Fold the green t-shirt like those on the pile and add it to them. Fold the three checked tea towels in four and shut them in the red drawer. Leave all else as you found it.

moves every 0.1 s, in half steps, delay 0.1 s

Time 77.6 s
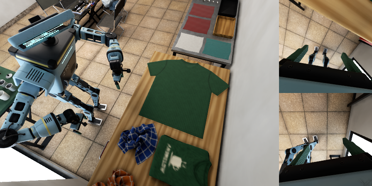C560 R377764329500600500484500401110e320679287 L448738413500600500484501401110e430690487

hold
R506488502 L500492503
R514470505500500497500e492510501 L501478508500500497500
R520456507499500494500e483518503 L505468514497500493500
R524448508499500492500e492508501 L504462515499500492500
R529440508499500492500 L506456516499500492500
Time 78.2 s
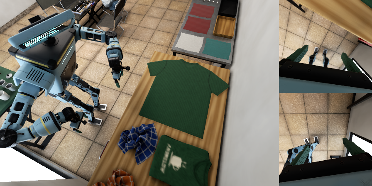C560 R381756330503600499484500401110e318681288 L449733415503600499484500401110e431688490

R530436509499500492500 L506452519499500492500
R533430512499500492500 L506448522499500492500
R536426511498500489500 L505444521500500490500e505462521
R539420511498500489500 L506442522500500490500e506444526
R539418511498500489500 L506440522498500489500e503446527
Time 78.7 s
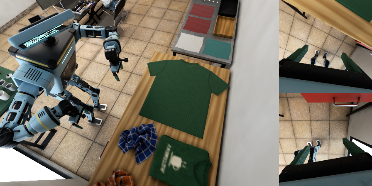C560 R390737333513599498484500401110e322675287 L450719421513599498484500401110e432681495

R539416514498500489500 L508440523498500489500e500460527
R539416514498500489500 L508438523498500489500e499458522
R541416512500500490500 L507438525498500489500e497446528
R541412512498500489500 L505434524498500489500e495444528
R541416512498500489500 L505438524498500489500e494460523
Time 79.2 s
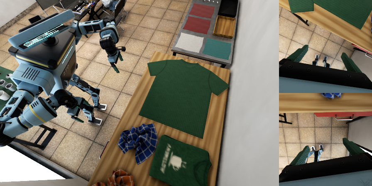C560 R401713337523597496484500401110e330657288 L453702427524597496484500401110e432667503

R541416512498500489500 L508438523498500489500e491460526
R539418511498498489500 L508440523497500490500e487446528
R536420511498498489500 L506442522499500492500e487452525
R535426510500500490500e513460517 L505446521500500490500e490466520
R535428510500500490500 L505448521500500490500
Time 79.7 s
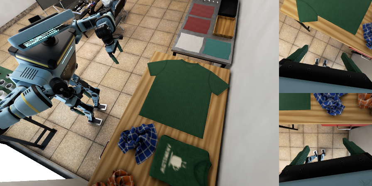C560 R411690340533594494485500401110e334640292 L454685433533594495484500401110e429654510

R533434509499500492500 L506452519499500492500
R530436509499500492500 L506452516499500492500e489472515
R526446509499500492500e505476511 L504460515499500492500e483460517
R521456505499500492500e507480515 L503466512499500494500e484464516
R515470503 L501478508500500497500
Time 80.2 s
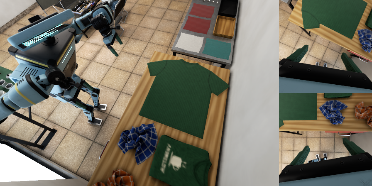C560 R420673343541591494485500401110e337630297 L456673438541591493484500401110e426645515

L502488504
hold
hold
hold
B503501499
B510503497
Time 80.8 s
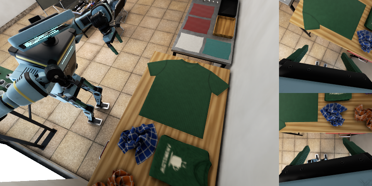C560 R421670343542591494485500401110e338628299 L456670439541591493484500401110e425643516

B519506494
B528509490
B537512487
B545515485
B552517483
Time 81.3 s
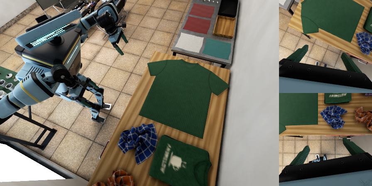C560 R430670343542591492482500402110e346628300 L468670437541591492481500402110e440643515

R504500501 B556518481
B561519479
B563520478
B564520478
B563519479
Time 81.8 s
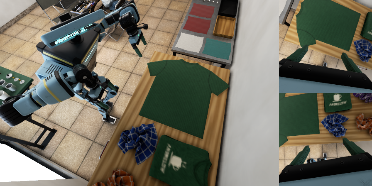C560 R456670339541591489474500403110e369628304 L501670431541591489474500403110e478643510

B561519479
B558518480
B553517482
B548515484
B540513486
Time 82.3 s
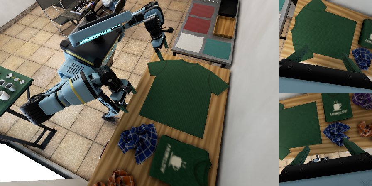C560 R483670334540591486467500406110e393628305 L535670421539591486466500406110e518643503

B532510489
B523508492
B514505495
hold
hold
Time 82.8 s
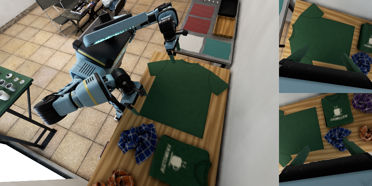C560 R496670330539591485463500407110e405628305 L552671416539591484463500407110e538643498

hold
hold
hold
hold
hold
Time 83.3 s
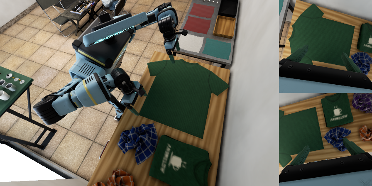C560 R496670330539591485463500407110e405628305 L551670416539591484463500407110e537643498

hold
hold
R500502497
R497502490500504500500
R490504483500506500500
